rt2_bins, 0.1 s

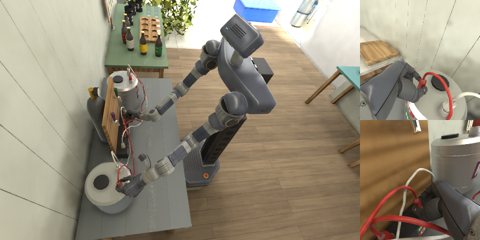R 618 -55 853, 68 25 -69, 42 -90 9, 4, tips 21 35 123, 16 63 126, 6 45 63, -11 43 55, -22 42 50. L 595 432 1031, 66 -33 -67, -51 -86 -9, 5, tips 19 -34 123, 16 -62 125, 7 -45 62, -10 -43 56, -22 -42 51. Base. Camera 458 699 1913, -17 -57 -80, -98 12 13

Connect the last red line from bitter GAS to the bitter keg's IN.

0 128 128 128 128 128 128 237 128 127 128 128 129 128 128 128 128 128 128 128 128 128 128 128 128 128 128 128 128 235 128 129 128 128 127 128 128 128 128 128 128 128 128 128 128 128 128 128
